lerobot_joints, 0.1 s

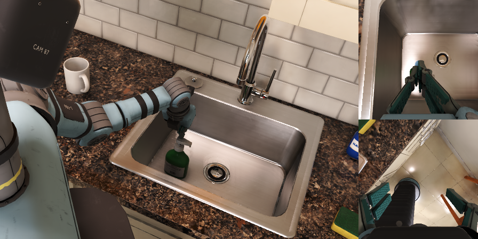R joints 70 0 45 0 -115 0, 552 -212 1126, 0 0 -100, 0 -100 0, 120. L joints 27 29 65 13 -76 -145, 477 475 923, 28 27 -92, 71 -71 1, 0. Torso joints 488. Camera 72 -312 1789, 33 66 -68, 93 -36 10
{"right_j1.pos": 69.7, "right_j2.pos": 0.0, "right_j3.pos": 45.2, "right_j4.pos": 0.0, "right_j5.pos": -115.0, "right_j6.pos": 0.0, "right_grip.pos": 100, "left_j1.pos": 26.9, "left_j2.pos": 28.7, "left_j3.pos": 65.3, "left_j4.pos": 13.0, "left_j5.pos": -75.8, "left_j6.pos": -145.4, "left_grip.pos": 0, "t1.pos": 488.5}

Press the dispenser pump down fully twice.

{"right_j1.pos": 70.0, "right_j2.pos": -0.1, "right_j3.pos": 44.6, "right_j4.pos": -0.1, "right_j5.pos": -114.6, "right_j6.pos": 0.1, "right_grip.pos": 100, "left_j1.pos": 27.1, "left_j2.pos": 28.6, "left_j3.pos": 64.5, "left_j4.pos": 12.9, "left_j5.pos": -75.2, "left_j6.pos": -145.6, "left_grip.pos": 4, "t1.pos": 488.4}
